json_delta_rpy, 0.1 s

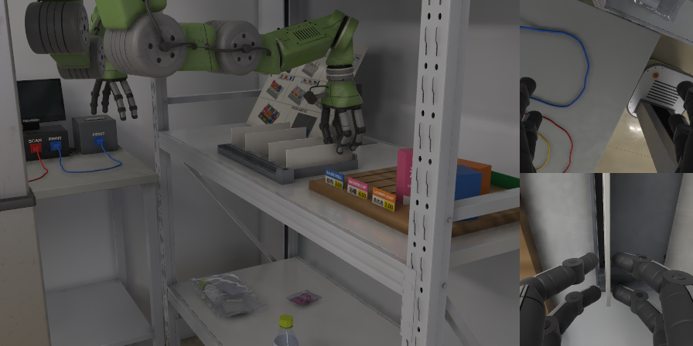R 607 -58 58, 8 2 -100, -1 100 1, 12, tips 19 -14 146, 18 13 146, -18 13 146, -18 -13 146. L 239 525 81, 0 0 -100, 32 -95 0, 126, tips 18 74 147, 18 -74 147, -18 -74 147, -18 74 147. Base. Camera -166 -1137 359, 45 85 -27, 89 -46 -1

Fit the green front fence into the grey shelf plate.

{"right": {"position": {"x": 0.0, "y": 0.2, "z": 8.9}, "grip": 0.11}}
